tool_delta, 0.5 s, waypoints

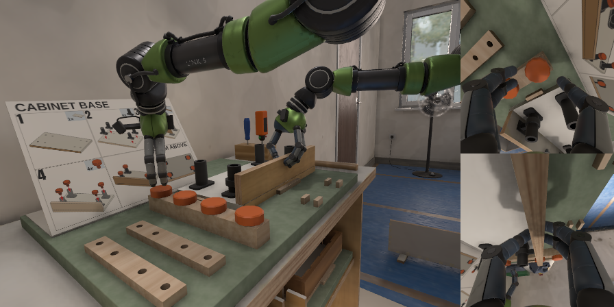R 136 156 679, -25 89 -39, 79 -5 -61, 12, tips 0 -15 144, 12 14 146, -12 14 146. L -170 145 566, 1 100 -4, -18 4 98, 63, tips 0 41 145, 12 -40 146, -12 -40 147. Base. Camera 1077, -1 18 98, 100 6 0

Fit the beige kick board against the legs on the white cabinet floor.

R498500497500500500507t500496500i500504500m500504500 L502502526500500500484t500491500i500509500m500509500 B500500500
